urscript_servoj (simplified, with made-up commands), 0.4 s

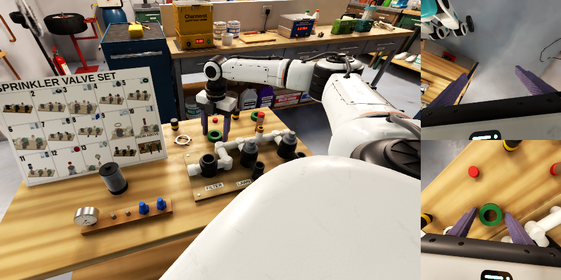R joints 79 71 -86 80 87 -83 -91, 466 -501 15, 0 0 -100, -99 -17 0, 76. L joints 2 123 19 95 126 -105 15, 346 440 338, 0 0 -100, 0 100 0, 128. Torso joints 372. Base. Head -50 42. Camera 124 -64 488, 48 -57 -67, -77 -64 0
right: servoj([1.3735, 1.2338, -1.5055, 1.3891, 1.5259, -1.4407, -1.5863])
right: rq_move(104)
left: servoj([0.0293, 2.1405, 0.3329, 1.6606, 2.1934, -1.8264, 0.2633])
left: rq_move(0)
set_torso([0.372])
set_base([0.000, 0.000, 0.0000])
set_head([-0.8735, 0.7315])

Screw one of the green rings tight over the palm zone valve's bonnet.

right: servoj([1.3740, 1.2345, -1.5051, 1.3903, 1.5256, -1.4410, -1.5858])
right: rq_move(183)
set_base([0.000, 0.000, -0.0003])
set_head([-0.8716, 0.7316])
